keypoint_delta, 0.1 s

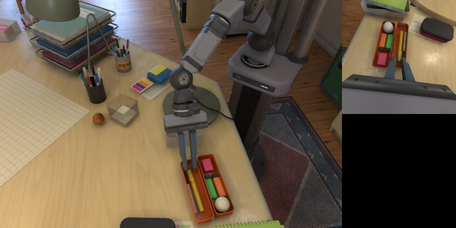R 57 695 429, 10 82 -57, -98 -2 -20, 18. Camera 732, 0 73 68, 100 0 0

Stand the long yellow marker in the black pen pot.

R512501497483501497483495497
